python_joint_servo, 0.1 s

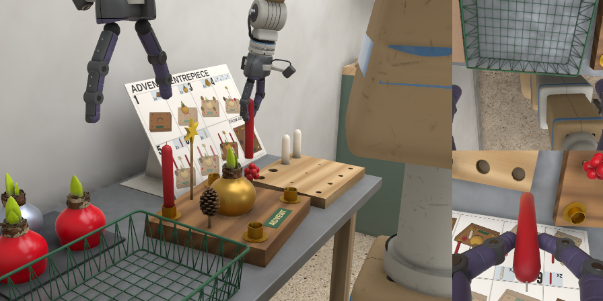R joints 101 46 -118 93 -62 -1 45, 453 -363 191, 18 1 -98, -1 100 1, 17, tips 0 -18 145, 0 16 146. L joints 125 19 -114 106 -69 28 -95, 372 172 337, 0 0 -100, 0 -100 0, 126, tips 0 75 146, 0 -74 147. Torso joints 619. Base. Camera -11 650 464, 44 -84 -31, -89 -46 0
right.servo_j([1.757, 0.808, -2.053, 1.616, -1.084, -0.016, 0.791])
right.gripper.move(0.017)
right.move_thumb(0.000, -0.018, 0.145)
right.move_index(0.000, 0.016, 0.146)
left.servo_j([2.181, 0.328, -1.998, 1.849, -1.206, 0.489, -1.653])
left.gripper.move(0.126)
left.move_thumb(0.000, 0.075, 0.146)
left.move_index(0.000, -0.074, 0.147)
torso.move(0.619)
base.move(0.000, 0.000, 0.000)

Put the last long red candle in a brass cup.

right.servo_j([1.751, 0.681, -2.026, 1.550, -1.089, 0.029, 0.722])
right.gripper.move(0.002)
right.move_thumb(0.000, -0.006, 0.141)
right.move_index(0.000, -0.001, 0.139)
left.servo_j([2.181, 0.327, -1.997, 1.850, -1.206, 0.489, -1.651])
